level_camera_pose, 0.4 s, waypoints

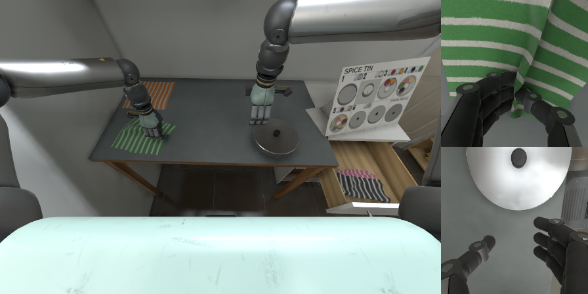R 140 432 417, 0 100 1, 0 1 -100, 52, tips 0 -36 145, 23 34 147, 0 34 146, -23 34 147. L -299 574 429, 0 100 -5, 14 5 99, 1, tips 0 11 145, 23 -9 147, 0 -8 146, -23 -9 147. Base. Head 0 58. Camera 1374, 0 85 53, 100 0 0
R535608354500600501500501400052t500500500i500500500m500500500r500500500 L425644357500600495514505599001t500500500i500500500m500500500r500500500 B500500500 E500500

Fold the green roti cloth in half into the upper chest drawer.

R535608354500600501500501400053 L427642357500600496514504599000t500495498m500505497 E501500
